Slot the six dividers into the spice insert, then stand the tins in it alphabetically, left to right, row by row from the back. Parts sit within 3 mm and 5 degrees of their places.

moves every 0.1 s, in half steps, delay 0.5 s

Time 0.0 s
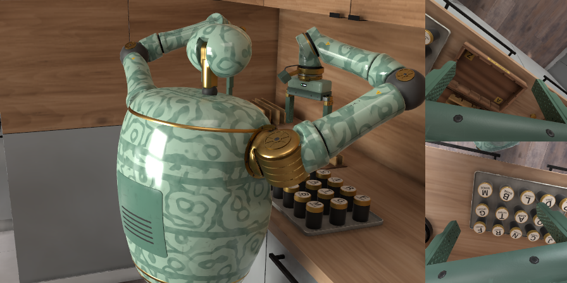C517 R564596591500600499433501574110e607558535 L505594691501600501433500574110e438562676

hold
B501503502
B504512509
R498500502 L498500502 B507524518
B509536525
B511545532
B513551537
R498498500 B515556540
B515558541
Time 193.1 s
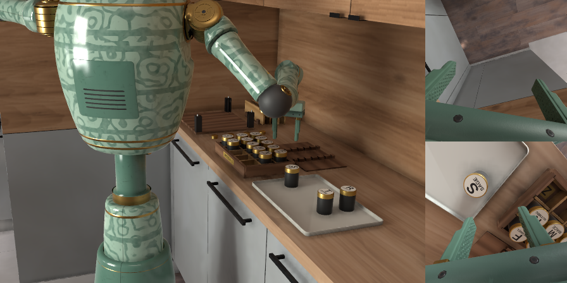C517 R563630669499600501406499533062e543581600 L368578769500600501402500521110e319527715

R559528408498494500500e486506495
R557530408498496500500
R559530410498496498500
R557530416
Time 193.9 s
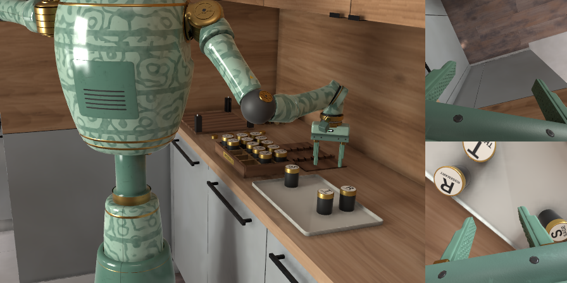C517 R591640630499600500403499524062e531582591 L368578769500600501402500521110e319527715

hold
hold
R500514498500498500500
R502526498
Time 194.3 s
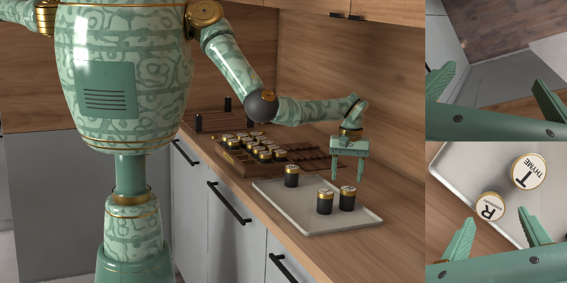C517 R601645616499600500403499523062e534582593 L368578769500600501402500521110e319527715

R502532498
R500534500
R498532500
R500524498
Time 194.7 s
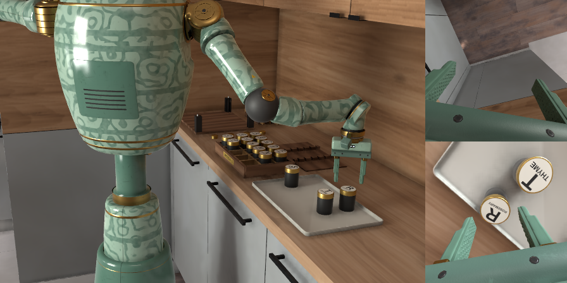C517 R602646615500600500403500523062e534582593 L368578769500600501402500521110e319527715

R500514500
hold
hold
R500498498500500500480
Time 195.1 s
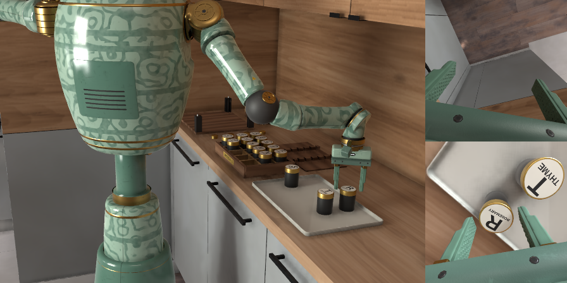C517 R602653615500600500402500522062e535584595 L368578769500600501402500521110e319527715

hold
hold
hold
hold
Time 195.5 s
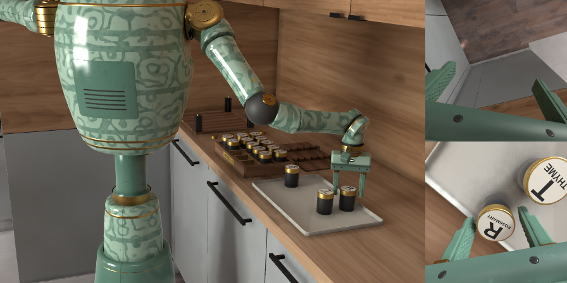C517 R602656615500600500402500522062e535585597 L368578769500600501402500521110e319527715

R500500500500500500493
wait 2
R500478500500500500504e494498496
R500454500
R498434502
R496422504
R487424517
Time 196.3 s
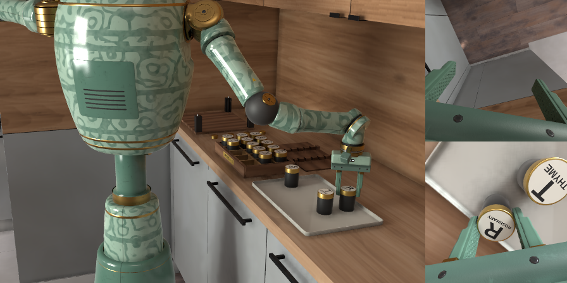C517 R602656615500600500402500522047e535585597 L368578769500600501402500521110e319527715

R475436536500502500500
R459460559500504500500
R444482578502506502500e490502495
R437496585502506502500e494508504
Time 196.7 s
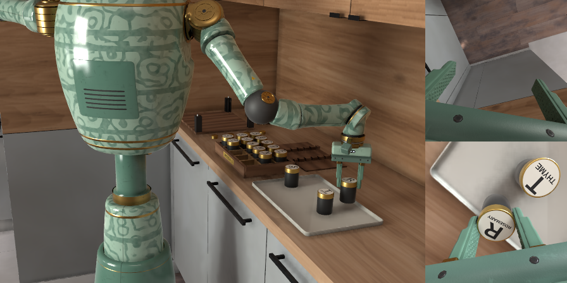C517 R602647615500600499402500522047e534582594 L368578769500600501402500521110e319527715

R437502587502506502500e498508506
R437502587502506502500e505508510
R437502585502506502500e511508515
R437502587502506502500e517508519
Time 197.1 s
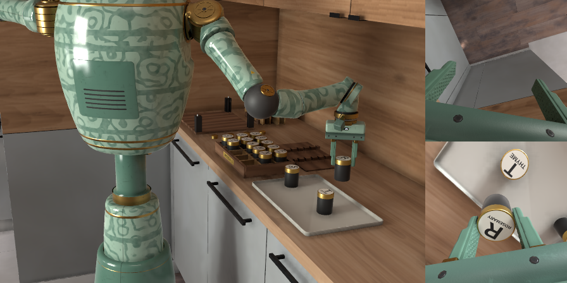C517 R596633622501600499403501524047e533578588 L368578769500600501402500521110e319527715

R437502587502506500500e522508526
R437502587500506500500e526510532
R437502587500506502500e531512541
R437502587502506502500
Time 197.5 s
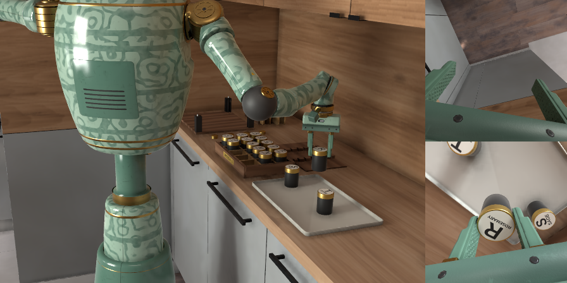C517 R582633641501600499404501528047e532580589 L368578769500600501402500521110e319527715

R437500587502508500500
R437500587502508500500e533516563
R437502585502506502500e527522570
R437502587502506502500e522522578
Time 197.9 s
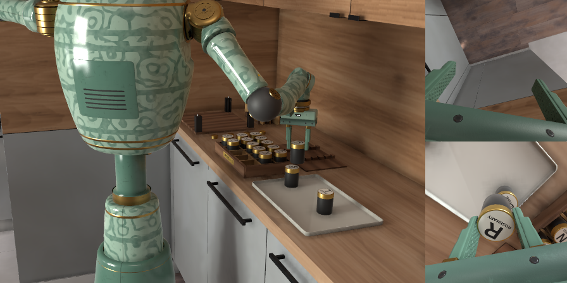C517 R568633659501600499406501533047e537581595 L368578769500600501402500521110e319527715

R439500587502506500500e515522585
R437500587502506500500e505526591
R437500585502508502500e493528592
R437500587502506502500e483528593
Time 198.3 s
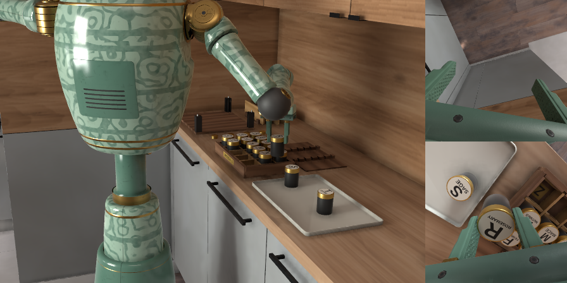C517 R554634678501600499407501538047e544584607 L368578769500600501402500521110e319527715

R439502583502504500500e475526590
R450500568e474518572
R464498547e480512551
R482498523
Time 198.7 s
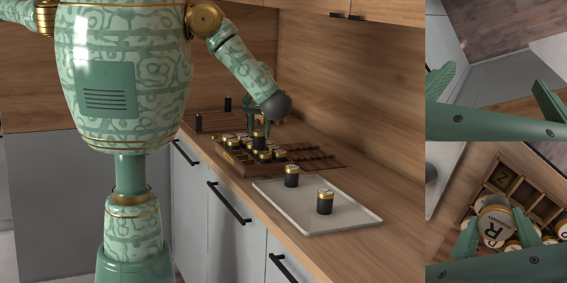C517 R540634697501600499409501542047e547589626 L368578769500600501402500521110e319527715

hold
R500500500
hold
R498502500
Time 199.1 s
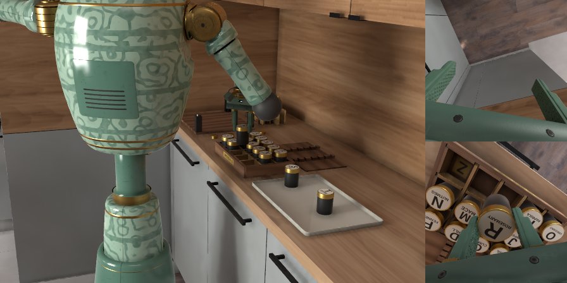C517 R527635714501600499411501545047e542594645 L368579770500600501402500521110e319527715

R498518498
R500538498
R502552498
R500560498
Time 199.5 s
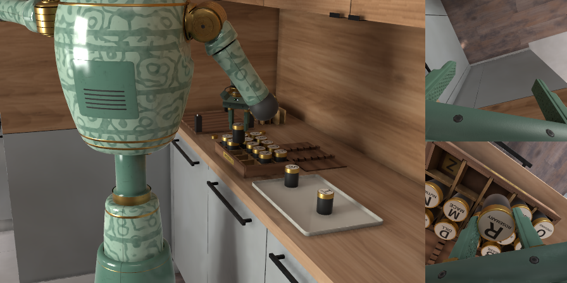C517 R524635717500600500411500545047e541595648 L368578769500600501402500521110e319527715

R500560498
R500552498
R500536498
R500520500
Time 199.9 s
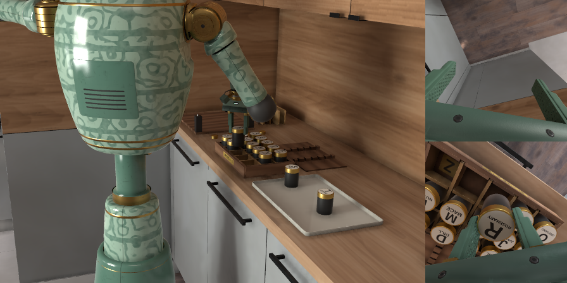C517 R524639717500600499411500545047e539597647 L368579769500600501402500521110e319527715

R500508500
hold
hold
R500500500
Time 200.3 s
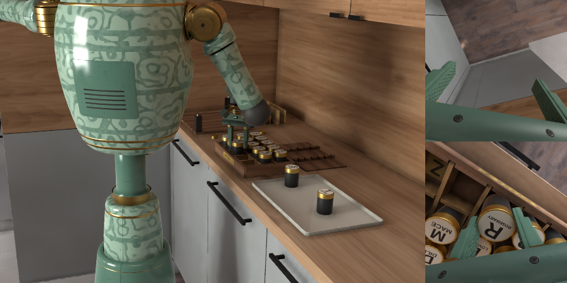C517 R524652716500600499411500545047e535599645 L368579769500600501402500521110e319527715

hold
hold
R500500500
hold
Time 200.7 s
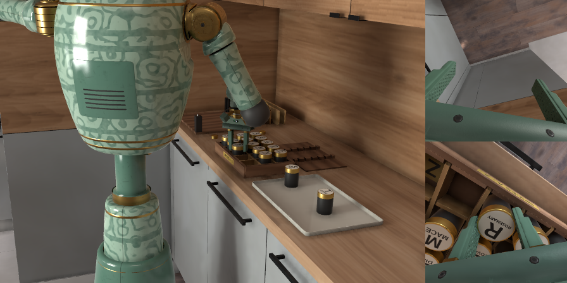C517 R524654716500600500411500545047e534600645 L368578769500600501402500521110e319527715

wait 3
R500498500500500500515
R500500500
hold
R500486498
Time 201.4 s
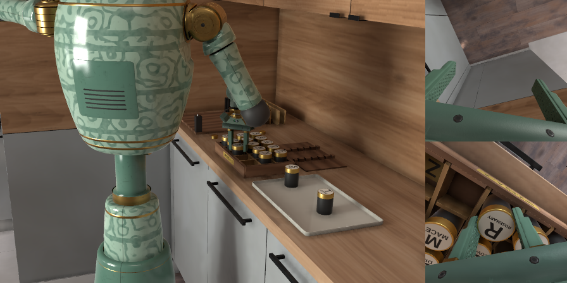C517 R524654717500600500411500545047e534600645 L368578769500600501402500521110e319527715

R498466498
R507448491500502500500
R518432475
R534436453500504500500
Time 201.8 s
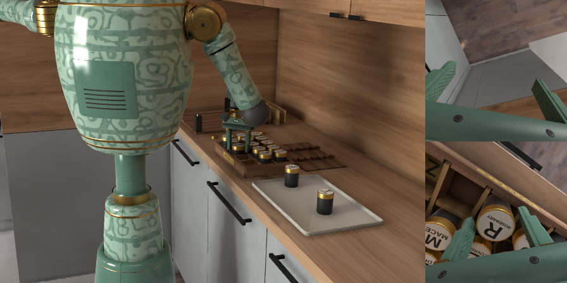C517 R524654717500600500411500545062e534600645 L368578769500600501402500521110e319527715

R552452430500506502500
R561468417498508502500e541460417
R565480411498508500500e527462410
R563496411498508500500e513466409
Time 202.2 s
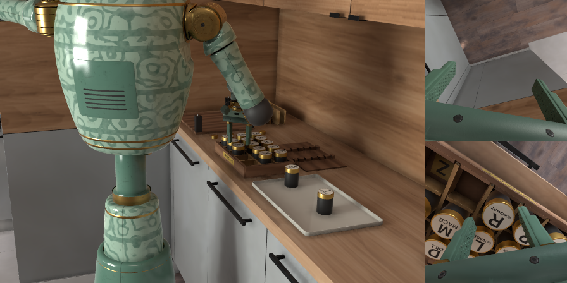C517 R525646715500600500411500545062e536598644 L368579770500600501402500521110e319527715

R563506411498508500500e497470409
R565514413498508500500e481478416
R565522413498508500500e470484423
R563528413498508498500e463490433
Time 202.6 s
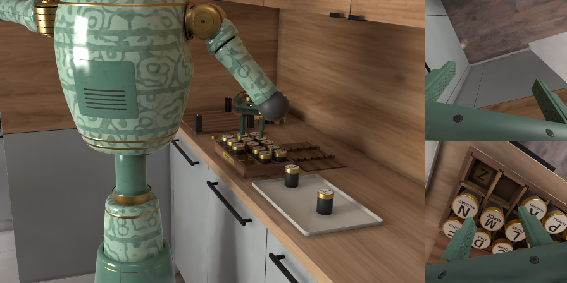C517 R537636700500600500413500550062e546591631 L368578769500600501402500521110e319527715

R563532415498508498500e460494443
R554530424e465496457
R541524443500504498500
R525516466
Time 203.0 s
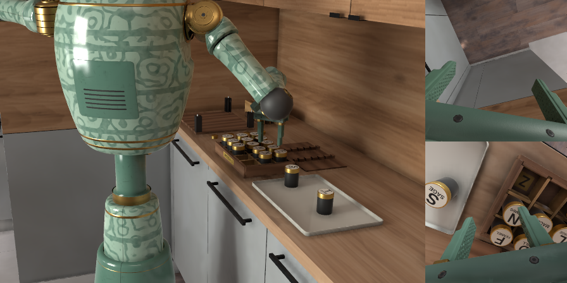C517 R552638681499600500417499555062e546585611 L368578769500600501402500521110e319527715

R509506487
hold
hold
R500502498
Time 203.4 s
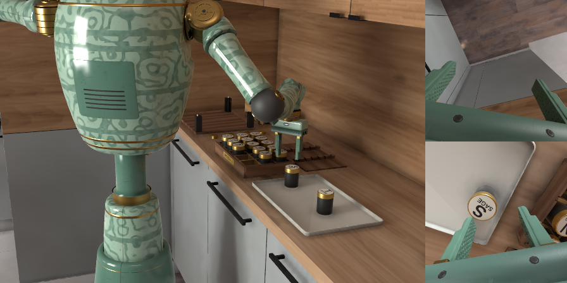C517 R565644664499600500419500559062e539583598 L368578769500600501402500521110e319527715

R500512498500510500500
R500524498500518500500
R500530498500518500500
R498532498500514500500
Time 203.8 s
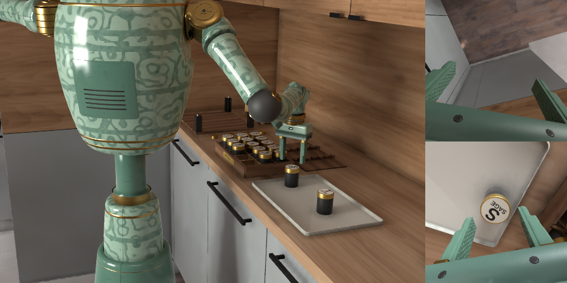C517 R567646661500600500420500560062e536583596 L368578769500600501402500521110e319527715

R498532500500508500500
R500528500
R500516498
hold
